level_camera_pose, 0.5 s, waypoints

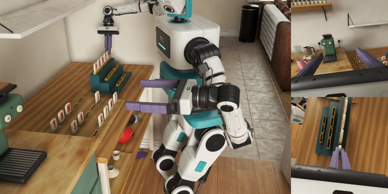R -258 604 1833, -7 94 -34, -98 0 20, 7. L -35 394 803, -95 7 29, 29 -5 96, 128. Base. Camera 760, -1 45 89, 100 3 0
R435651708493594466402500520007 L491598451405507529529495596128 B500500500

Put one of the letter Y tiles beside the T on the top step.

R435651708493594466402500520024
